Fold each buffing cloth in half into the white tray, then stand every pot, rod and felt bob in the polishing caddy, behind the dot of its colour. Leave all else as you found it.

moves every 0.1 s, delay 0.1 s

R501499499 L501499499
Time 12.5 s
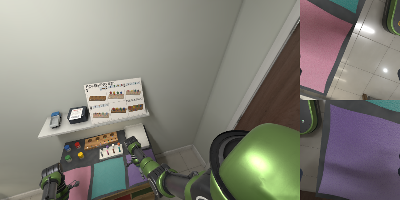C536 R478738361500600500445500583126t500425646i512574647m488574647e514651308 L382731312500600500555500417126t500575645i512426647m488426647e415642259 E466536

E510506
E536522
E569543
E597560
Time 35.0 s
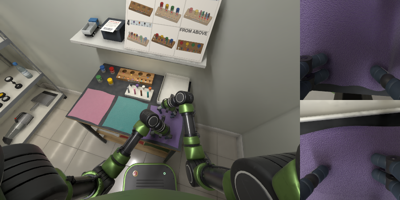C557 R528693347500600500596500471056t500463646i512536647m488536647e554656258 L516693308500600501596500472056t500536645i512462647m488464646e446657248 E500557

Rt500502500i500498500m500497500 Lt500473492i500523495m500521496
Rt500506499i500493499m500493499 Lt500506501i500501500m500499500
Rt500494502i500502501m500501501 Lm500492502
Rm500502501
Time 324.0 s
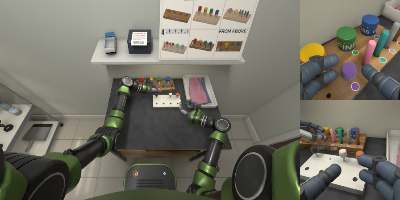C557 R553666351468531589594500534022t500479646i512519647m488519647e547656231 L506680400554555564574504433031t500524646i512477647m488476647e451646290 E500557

L499481497
L500482494500501500500t500502500i500498500m500499500
L504486489500503500500
L509489484499506499500
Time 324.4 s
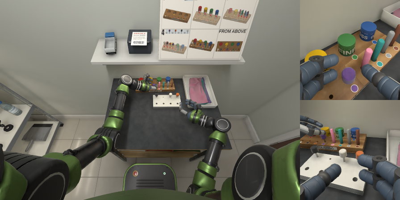C557 R553666351468531589594500534022t500479646i512519647m488519647e547656231 L506674399554555564574504433032t500525646i512476647m488476647e451646289 E500557

L514492478498509498500
L518493475498511497500
L521495475498512498500
L522496477499513498500
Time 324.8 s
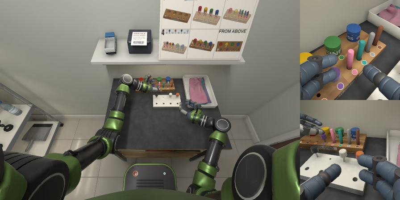C557 R553666351468531589594500534022t500479646i512519647m488519647e547656231 L511672391562555557567502426034t500526646i512475647m488475647e451647288 E500557

L522498481499513498500
L522499484500512499500
L523499487500512499500
L523499489500512499500
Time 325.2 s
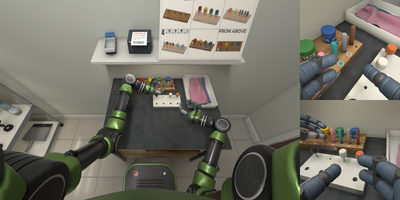C557 R553666351468531589594500534022t500479646i512519647m488519647e547656231 L519671385570554546555500417034t500526646i512475647m488475647e453646289 E500557

L524499490500512499500
L525499491500512499500
L526499492500512499500
L527499493501511500500
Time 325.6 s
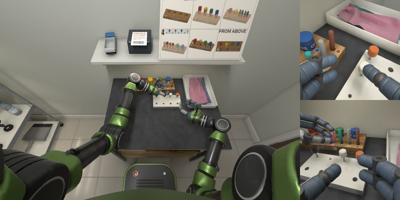C557 R553666351468531589594500534022t500479646i512519647m488519647e547656231 L528671382577553536543499410034t500526646i512475647m488475647e457642294 E500557

L527499494501510500500
L527499495500509500500
L530500495500509500500
L531502496500508500500
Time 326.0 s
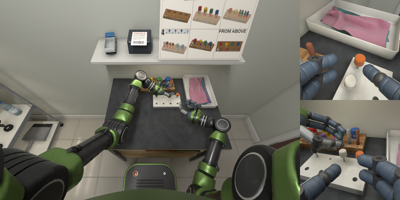C557 R553666351468531589594500534022t500479646i512519647m488519647e547656231 L537671380581553527532500405034t500526646i512475647m488475647e462638300 E500557

L529504497500506500500
L522507498500504500500
L513514498
L505520499
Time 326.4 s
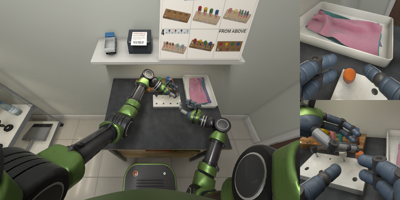C557 R553666351468531589594500534022t500479646i512519647m488519647e547656231 L546673379582553521525500403034t500526646i512475647m488475647e466634303 E500557

L501522499
L499519499
L499513499
L499508499
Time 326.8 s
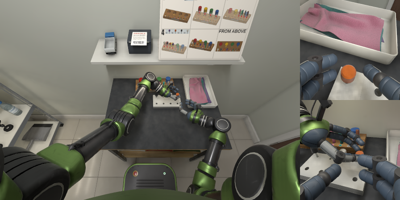C557 R553666351468531589594500534022t500479646i512519647m488519647e547656231 L548680379582553521524500403034t500526646i512475647m488475647e467632306 E500557

hold
hold
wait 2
Lt500494500i500505500m500506500
hold
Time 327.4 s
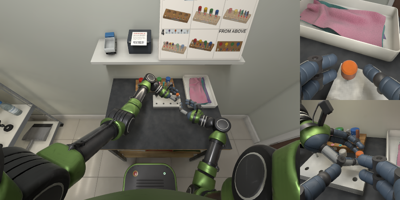C557 R553666351468531589594500534022t500479646i512519647m488519647e547656231 L548682379582553521525500403034t500526646i512475647m488475647e467631306 E500557

Lt500494500i500505500m500506500
Lt500494500i500505500m500506500
Lt500494500i500505500m500506500
Lt500494500i500505500m500506500
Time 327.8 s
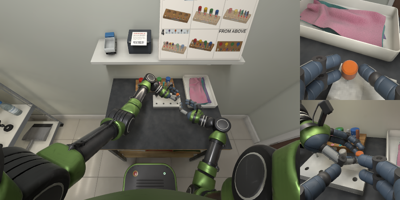C557 R553666351468531589594500534022t500479646i512519647m488519647e547656231 L548682379582553521525500403019t500518646i512481647m488482647e467631306 E500557

Lt500500499i500505500m500501499
Lt500498499i500501500m500504499
Lt500494498i500502499m500507498
Lt500490497i500504498m500509497
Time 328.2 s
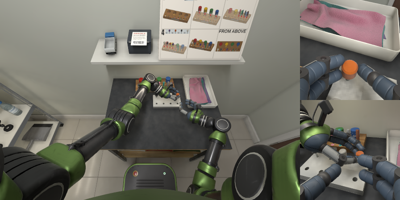C557 R553666351468531589594500534022t500479646i512519647m488519647e547656231 L548682379582553521525500403017t500518646i512484647m488483648e467631306 E500557

Lt500489497i500505498m500509497
Lm500510497
Lt500491497i500505498
hold
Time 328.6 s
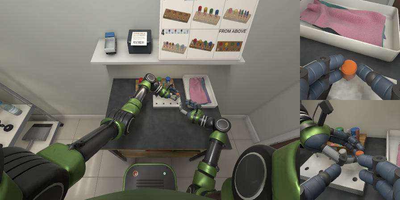C557 R553666351468531589594500534022t500479646i512519647m488519647e547656231 L547682379582553521525500403015t500516646i512484646m488483648e467631306 E500557

hold
L500498499
L500496499
L500492499
L499490498
L499487498
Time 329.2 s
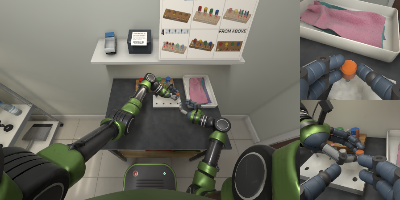C557 R553666351468531589594500534022t500479646i512519647m488519647e547656231 L548680379582553521525500403015t500516646i512484646m488483648e467632305 E500557

L499486498
L500486499
L500488499
L499488499
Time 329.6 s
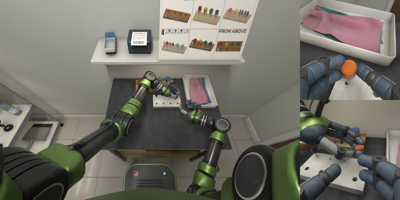C557 R553666351468531589594500534022t500479646i512519647m488519647e547656231 L548676379582553521525500403015t500516646i512484646m488483648e467633304 E500557

L497486501
L490487507500498500500
L483489513500496501500
L474492517500493501500
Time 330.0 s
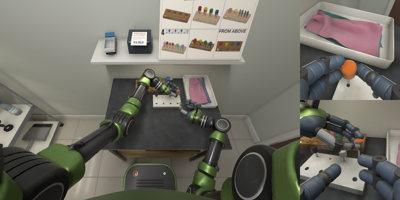C557 R553666351468531589594500534022t500479646i512519647m488519647e547656231 L546672380582553522526500403015t500516646i512484646m488483648e466633304 E500557

L469494517500492501500
L467496513500491501500
L466497508500492500500
L466498504500492500500
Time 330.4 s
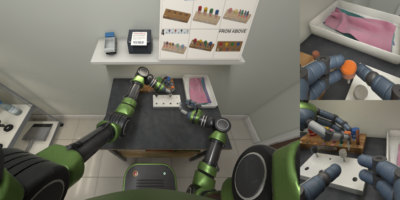C557 R553666351468531589594500534022t500479646i512519647m488519647e547656231 L535671386578554530536500407015t500516646i512484646m488483648e461636303 E500557

L465499503500492500500
L464499503500492500500
L464499503500492500500
L464500503500492500500
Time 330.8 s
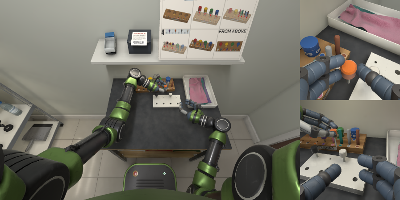C557 R553666351468531589594500534022t500479646i512519647m488519647e547656231 L524671388576554536543500410015t500516646i512484646m488483648e456639299 E500557

L464499504500492500500
L464500504500491500500
L464500504499491501500
L466500505499491501500
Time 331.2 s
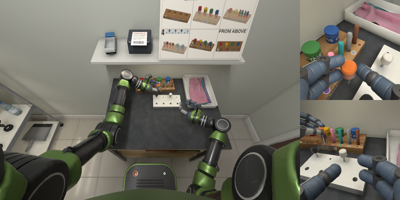C557 R553666351468531589594500534022t500479646i512519647m488519647e547656231 L510671390571555544553500415015t500516646i512484646m488483648e450643294 E500557

L468500507500491501500
L473502512503491502500
L478504518505491502500
R500499499 L484507519
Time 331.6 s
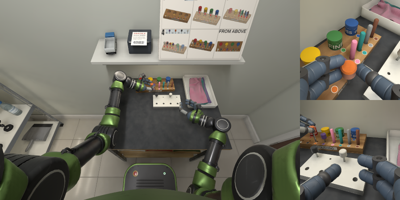C557 R553666351468531589594500534022t500479646i512519647m488519647e547656231 L500671394565555553562502421015t500516646i512484646m488483648e448645292 E500557

L488508516503496501500
L492508511
L495506506
L498504502
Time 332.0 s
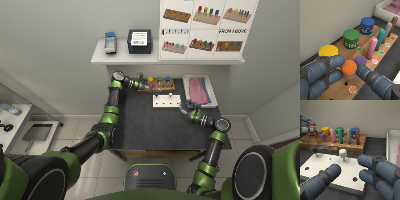C557 R553666351468531589594500534022t500479646i512519647m488519647e547656231 L497674399563554556564505424015t500516646i512484646m488483648e447643294 E500557

hold
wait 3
L499500499
L499501499
L499502499
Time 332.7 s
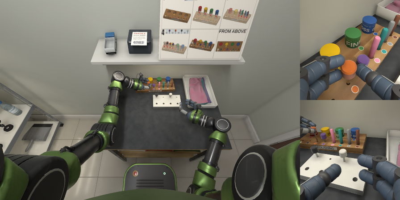C557 R553666351468531589594500534022t500479646i512519647m488519647e547656231 L497675399562554556565505424015t500516646i512484646m488483648e447643295 E500557

L500502499
L500502499
L500502499
L500503499
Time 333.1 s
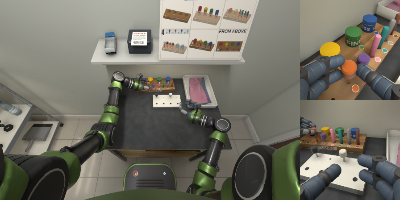C557 R553666351468531589594500534022t500479646i512519647m488519647e547656231 L497676399562554556565505424015t500516646i512484646m488483648e447643295 E500557

L500505499t500492497m500511496
L500506499
L500507499
L500507499
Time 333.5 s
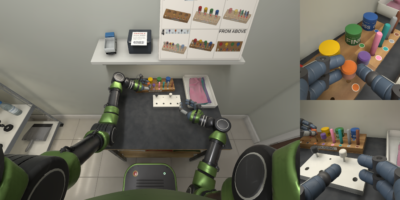C557 R553666351468531589594500534022t500479646i512519647m488519647e547656231 L497678399562554556565505424015t500516646i512484646m488483648e447643295 E500557

L500507499
L500505499
L500504499
hold
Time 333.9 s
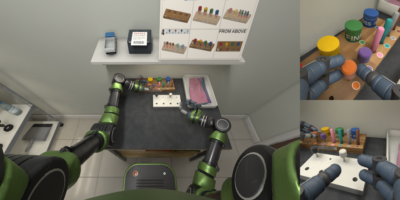C557 R553666351468531589594500534022t500479646i512519647m488519647e547656231 L497681399562554556565505424015t500516646i512484646m488483648e447643295 E500557

L499501499
hold
hold
Lt500496498i500502499m500505498
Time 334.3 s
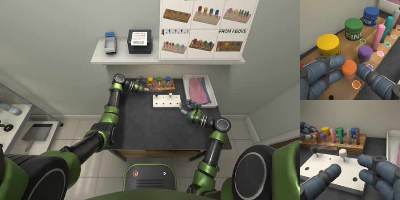C557 R553666351468531589594500534022t500479646i512519647m488519647e547656231 L496681399562554556565505424015t500516646i512484646m488483648e447643295 E500557

Lt500500501i500501500m500501500
Lt500501500i500498500m500498500
Lt500502500i500497500m500497500
Lt500503499i500496500m500496500
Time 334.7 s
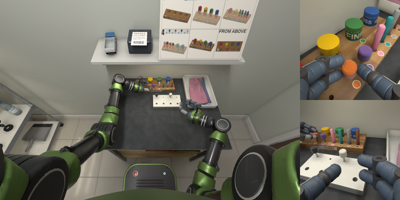C557 R553666351468531589594500534022t500479646i512519647m488519647e547656231 L496681399562554556565505424018t500517646i512483646m488482648e447643295 E500557

Lt500508499i500493500m500493499
Li500495500m500495499
Lt500504500m500498499
hold
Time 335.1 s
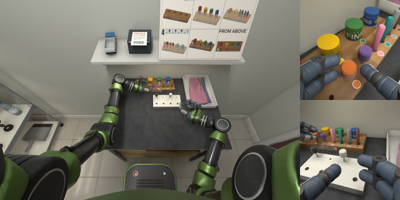C557 R553666351468531589594500534022t500479646i512519647m488519647e547656231 L496681399562554556565505424031t500524645i512477646m488476647e447643295 E500557

hold
hold
hold
L500497499
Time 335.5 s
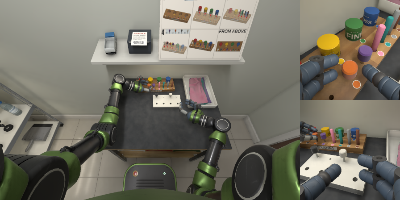C557 R553666351468531589594500534022t500479646i512519647m488519647e547656231 L496681399562554556565505424031t500525646i512477646m488476647e447643295 E500557

L499495499
L499490499
L498485499
L499482498
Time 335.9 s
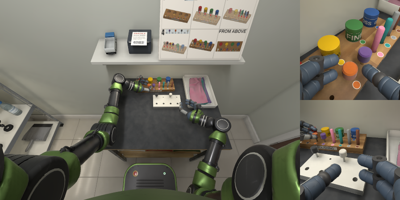C557 R553666351468531589594500534022t500479646i512519647m488519647e547656231 L496680399562554556565505424031t500525646i512477646m488476647e446643295 E500557

L499482496t500501500i500498500m500499500
L503486492499500500500
L507489487498500499500
L512492481498500498500t500501500
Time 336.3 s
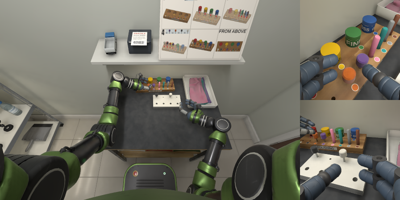C557 R553666351468531589594500534022t500479646i512519647m488519647e547656231 L497674398562555556565504424033t500526646i512475646m488475647e447644293 E500557

L515494477498499497500
L517496475498499497500
L518498475
L518499475500499498500
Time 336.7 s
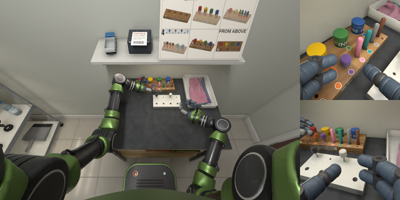C557 R553666351468531589594500534022t500479646i512519647m488519647e547656231 L502672390563554555565500424034t500526646i512475646m488475647e448648286 E500557

L518500474
L517501475501499499500
L516502477501499499500
L512504482
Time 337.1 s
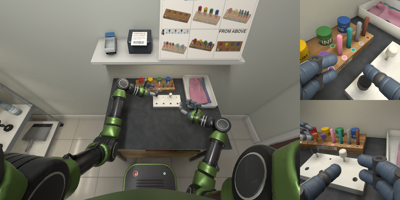C557 R553666351468531589594500534022t500479646i512519647m488519647e547656231 L508672382563553556566500425034t500526646i512475646m488475647e449651278 E500557

L508506488
L504512494
L501519497
L500520499
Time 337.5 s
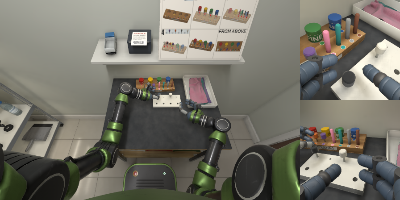C557 R553666351468531589594500534022t500479646i512519647m488519647e547656231 L511675378563553557567500425034t500526646i512475646m488475647e449652275 E500557

L499518499
L499512499
L499508499
hold
